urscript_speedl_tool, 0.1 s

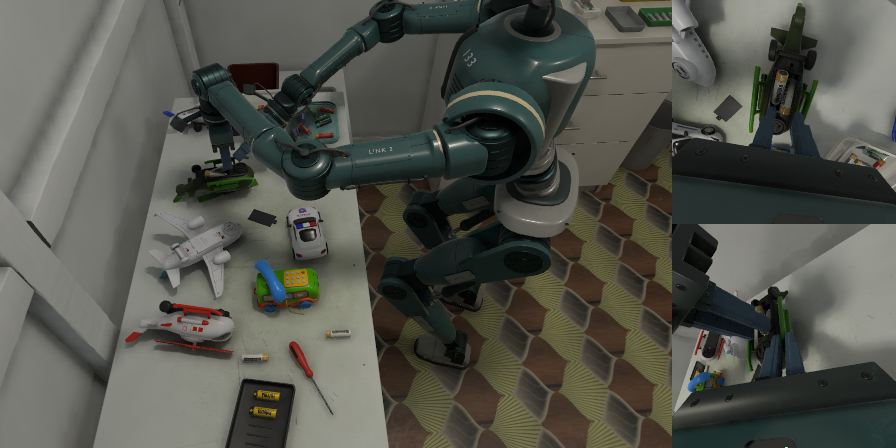R -233 788 831, -68 50 -53, -28 49 82, 6. L -253 765 791, -3 100 -2, -25 2 97, 24. Base. Camera 1614, 0 79 62, 100 0 0

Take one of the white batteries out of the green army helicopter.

speedl(in_tool([0.000, 0.000, 0.000, 0.00, 0.00, 0.00]), a=5) # right
rq_move(255) # right
speedl(in_tool([0.005, -0.003, 0.036, 0.00, 0.00, 0.00]), a=5) # left
rq_move(199) # left
set_base([0.000, 0.000, 0.00])
